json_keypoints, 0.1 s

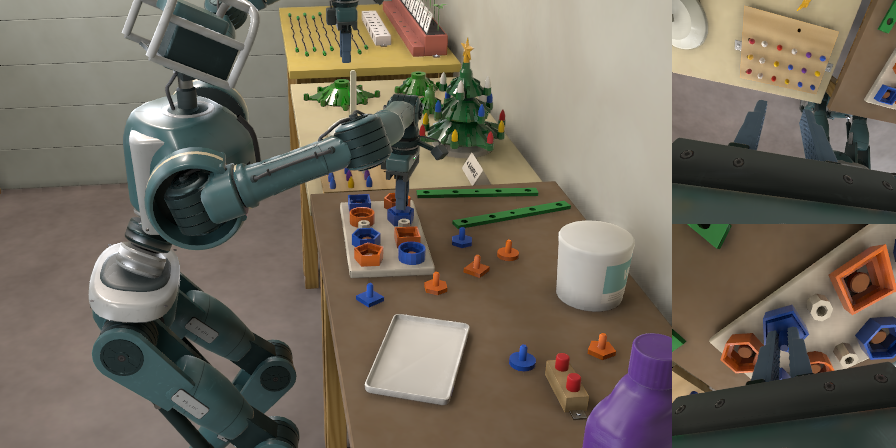R 461 52 64, -1 0 -100, -39 -92 0, 12. L 379 443 283, -1 0 -100, 0 -100 0, 40. Base. Camera 181 -1631 862, 7 89 -45, 100 -9 -1
{"right": {"points": [461.7, 51.9, 183.7, 467.2, 66.5, 63.7, 455.0, 37.4, 63.8]}, "left": {"points": [380.0, 442.8, 402.6, 379.3, 412.8, 282.5, 379.2, 473.2, 282.6]}, "base": [0.0, 0.0, 0.000]}

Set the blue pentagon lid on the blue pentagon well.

{"right": {"points": [462.1, 51.7, 177.7, 469.8, 72.4, 57.7, 452.4, 31.5, 57.8]}, "left": {"points": [380.1, 442.5, 402.5, 379.4, 412.7, 282.4, 379.3, 473.0, 282.6]}, "base": [-0.1, 0.0, 0.000]}
